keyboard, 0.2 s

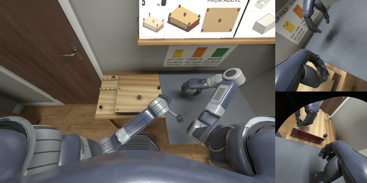R 336 576 317, 0 100 0, -92 0 38, 42, tips 15 18 124, 21 75 126, 4 76 126, -13 76 122, -27 78 110. L 162 600 230, 0 100 0, -58 0 -81, 14, tips 15 -31 125, 23 -60 125, 7 -59 125, -10 -43 56, -22 -42 51. Base. Head 0 60. Camera 723, 0 87 50, 100 0 0

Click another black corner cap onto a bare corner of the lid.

R> x1 L> f3 x14
